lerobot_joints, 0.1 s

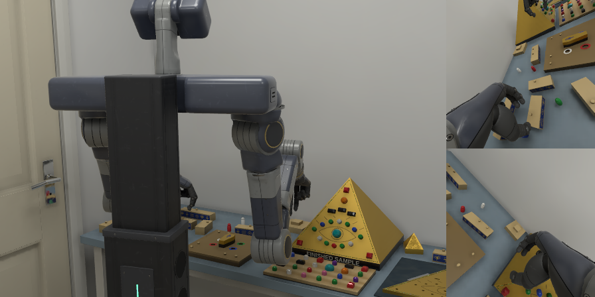R joints 30 11 -24 120 7 -93 -2, 442 -227 931, 0 0 -100, 100 0 0, 40, tips 15 19 125, 23 74 125, 7 74 125, -10 40 66, -21 39 60. L joints 17 39 -9 66 42 -93 -69, 560 193 872, 0 -1 -100, -39 92 -1, 39, tips 15 -20 124, 24 -74 125, 6 -73 125, -10 -40 66, -21 -39 59. Torso joints 608. Base. Camera -1164 -520 1423, 94 30 -18, 30 -95 -2
{"right_j1.pos": 30.0, "right_j2.pos": 10.9, "right_j3.pos": -24.4, "right_j4.pos": 120.5, "right_j5.pos": 7.3, "right_j6.pos": -93.1, "right_j7.pos": -1.5, "right_grip.pos": 42, "right_thumb_x.pos": 15.3, "right_thumb_y.pos": 19.1, "right_thumb_z.pos": 124.8, "right_index_x.pos": 23.5, "right_index_y.pos": 74.1, "right_index_z.pos": 125.1, "right_middle_x.pos": 6.8, "right_middle_y.pos": 74.1, "right_middle_z.pos": 125.5, "right_ring_x.pos": -9.8, "right_ring_y.pos": 40.2, "right_ring_z.pos": 65.9, "right_little_x.pos": -21.0, "right_little_y.pos": 38.9, "right_little_z.pos": 59.5, "left_j1.pos": 17.5, "left_j2.pos": 39.2, "left_j3.pos": -9.4, "left_j4.pos": 66.2, "left_j5.pos": 42.5, "left_j6.pos": -93.3, "left_j7.pos": -69.3, "left_grip.pos": 40, "left_thumb_x.pos": 14.8, "left_thumb_y.pos": -19.6, "left_thumb_z.pos": 124.4, "left_index_x.pos": 23.6, "left_index_y.pos": -73.6, "left_index_z.pos": 125.2, "left_middle_x.pos": 5.9, "left_middle_y.pos": -73.1, "left_middle_z.pos": 125.3, "left_ring_x.pos": -9.8, "left_ring_y.pos": -40.3, "left_ring_z.pos": 65.8, "left_little_x.pos": -21.1, "left_little_y.pos": -39.2, "left_little_z.pos": 59.3, "t1.pos": 607.5, "forward.pos": 0.0, "left.pos": 0.0, "turn_left.pos": 0.0}

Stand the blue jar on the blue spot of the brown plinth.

{"right_j1.pos": 30.0, "right_j2.pos": 10.9, "right_j3.pos": -24.3, "right_j4.pos": 120.5, "right_j5.pos": 7.4, "right_j6.pos": -93.1, "right_j7.pos": -1.6, "right_grip.pos": 42, "right_thumb_x.pos": 15.1, "right_thumb_y.pos": 18.8, "right_thumb_z.pos": 124.8, "right_index_x.pos": 23.5, "right_index_y.pos": 74.2, "right_index_z.pos": 125.1, "right_middle_x.pos": 6.9, "right_middle_y.pos": 74.0, "right_middle_z.pos": 125.5, "right_ring_x.pos": -9.8, "right_ring_y.pos": 40.2, "right_ring_z.pos": 65.9, "right_little_x.pos": -21.6, "right_little_y.pos": 39.0, "right_little_z.pos": 59.0, "left_j1.pos": 18.9, "left_j2.pos": 42.4, "left_j3.pos": -8.3, "left_j4.pos": 59.7, "left_j5.pos": 41.0, "left_j6.pos": -89.4, "left_j7.pos": -69.3, "left_grip.pos": 40, "left_thumb_x.pos": 14.9, "left_thumb_y.pos": -19.6, "left_thumb_z.pos": 124.4, "left_index_x.pos": 23.6, "left_index_y.pos": -72.8, "left_index_z.pos": 125.1, "left_middle_x.pos": 5.9, "left_middle_y.pos": -73.0, "left_middle_z.pos": 125.2, "left_ring_x.pos": -9.8, "left_ring_y.pos": -40.4, "left_ring_z.pos": 65.9, "left_little_x.pos": -21.1, "left_little_y.pos": -39.4, "left_little_z.pos": 60.0, "t1.pos": 607.5, "forward.pos": 0.0, "left.pos": 0.0, "turn_left.pos": 0.0}
